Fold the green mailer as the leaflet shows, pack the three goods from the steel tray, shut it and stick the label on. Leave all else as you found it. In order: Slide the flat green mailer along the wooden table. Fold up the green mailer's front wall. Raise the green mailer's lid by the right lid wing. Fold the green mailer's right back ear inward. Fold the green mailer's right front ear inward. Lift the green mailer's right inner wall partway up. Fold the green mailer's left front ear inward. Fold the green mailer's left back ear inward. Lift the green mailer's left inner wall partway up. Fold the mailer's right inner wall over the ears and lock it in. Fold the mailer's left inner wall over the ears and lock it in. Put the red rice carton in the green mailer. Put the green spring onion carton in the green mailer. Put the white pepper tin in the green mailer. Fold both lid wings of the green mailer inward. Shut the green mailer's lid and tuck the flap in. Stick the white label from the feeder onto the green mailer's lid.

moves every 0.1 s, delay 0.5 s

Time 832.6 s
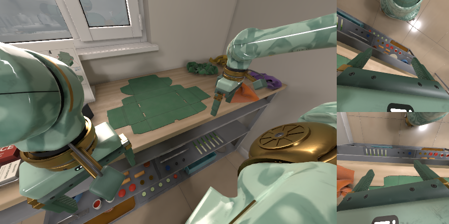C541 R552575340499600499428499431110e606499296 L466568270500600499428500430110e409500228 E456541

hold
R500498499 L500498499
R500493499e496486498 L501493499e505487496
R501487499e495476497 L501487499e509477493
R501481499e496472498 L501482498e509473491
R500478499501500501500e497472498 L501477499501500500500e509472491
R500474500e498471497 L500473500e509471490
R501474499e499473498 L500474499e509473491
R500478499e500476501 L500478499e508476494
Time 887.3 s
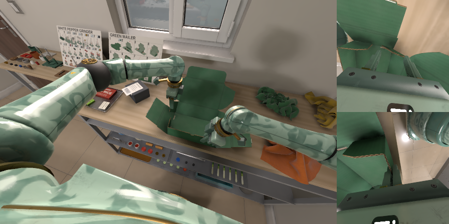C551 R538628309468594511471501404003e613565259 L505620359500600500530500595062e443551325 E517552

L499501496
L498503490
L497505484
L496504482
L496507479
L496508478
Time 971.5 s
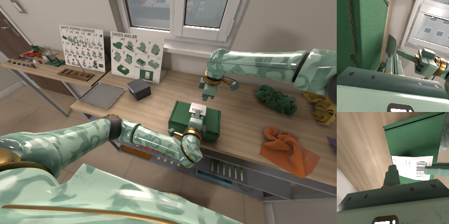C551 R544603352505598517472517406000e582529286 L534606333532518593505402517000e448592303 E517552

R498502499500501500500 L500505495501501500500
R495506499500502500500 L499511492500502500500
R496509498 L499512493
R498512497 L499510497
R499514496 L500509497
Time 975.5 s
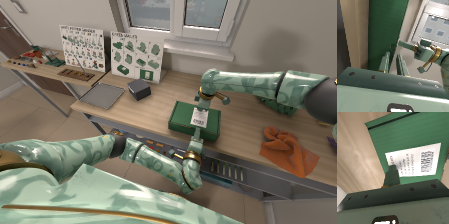C551 R542620350505598517470517406000e581539287 L534622319532517593506401516020e450600293 E517552

R497503492
R494503485
R492503479
R492503478
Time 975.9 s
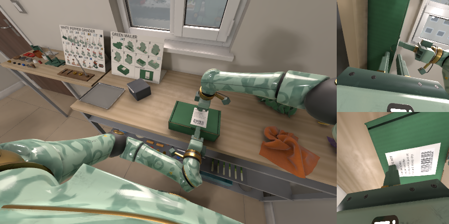C551 R542620350505598517470517406000e581539287 L534622320532517593506402516020e450600293 E517552

R492503477
R492503477
R492504477
R492503477
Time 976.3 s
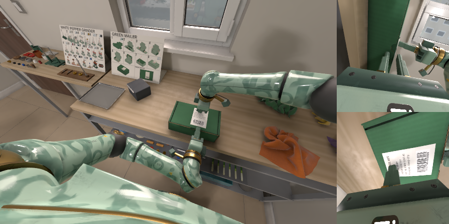C551 R541620346506598518470519406000e582538287 L534622319532518593506402517020e450600293 E517552

R492503476
R493502479
R494502483
R496502488
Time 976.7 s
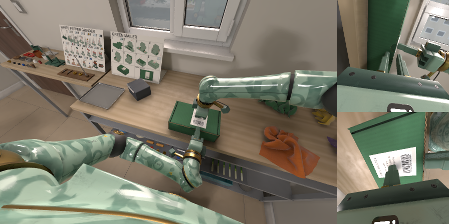C551 R538620338506598518470519406000e585535286 L534622319532518593506402517020e450600293 E517552

hold
hold
hold
R500494499 L495495496
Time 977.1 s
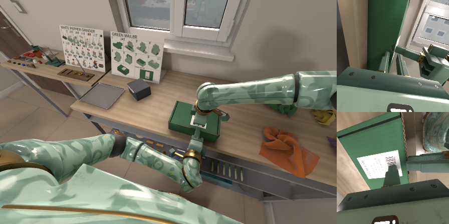C551 R535621329506598517470518406000e586533285 L534622319532518593506402517020e450600293 E517552

R500486499499500500510 L487491492500503500508e486498506
R503474499500500500508 L474488497499510501500e465485523
R508465498500500500532 L462486506498517501516e445467537
R518462497 L455485511497521502500e433449541
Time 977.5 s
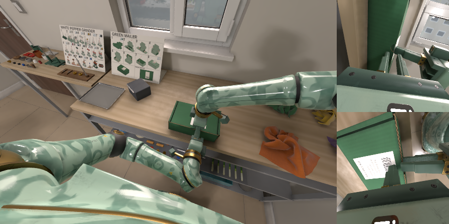C551 R535621327505598517470518406000e587532285 L534622319532517593506402517020e450600293 E517552

R527463494500500500540 L452485511497522503509e430436536
R530466493500500500519 L453485510497522503500e432430524
R527471493500500500512 L457486509497520502503
R520478495 L466489507498516502500
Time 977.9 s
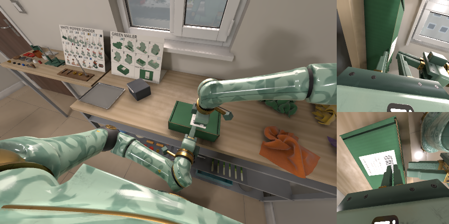C551 R537611326505598517470517406007e589525283 L523617319544520588509402517038e435593301 E517552

R513485497 L476493505498511501500e462470488
R508492499 L488497502499506501500e478488489
L496499500
L500500500500500500500
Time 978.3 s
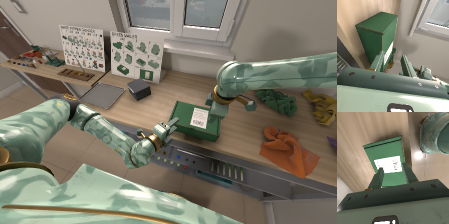C551 R547598324505598517470518406060e598517277 L505611323566525571517403518050e413572311 E517552

L500500500
hold
hold
hold
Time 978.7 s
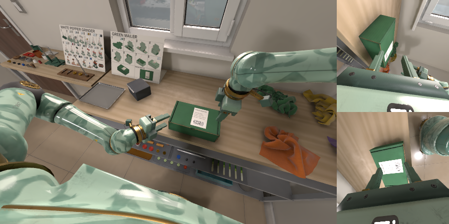C551 R552592322505598517470517406059e603514272 L497609324574527561521404517050e397558308 E517552

hold
hold
hold
hold
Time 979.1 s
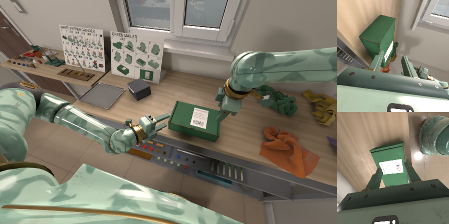C551 R552592322505599516470517406059e603514272 L497609324574527561521404517050e396558308 E517552

hold
hold
hold
hold
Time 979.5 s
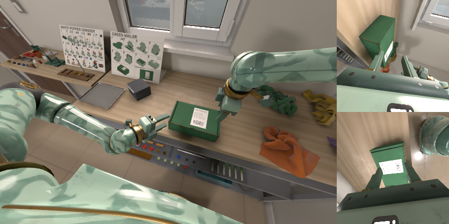C551 R552592323505599516470517406059e603514272 L497609324574527561521404517050e396558308 E517552

hold
hold
hold
hold
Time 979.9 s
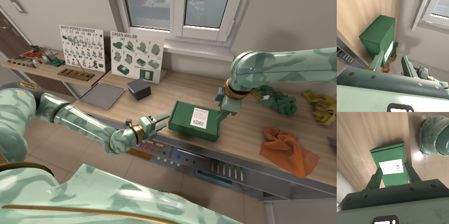C551 R552592323505599516470517406059e603514272 L497609324574527561521404517050e396558308 E517552

done
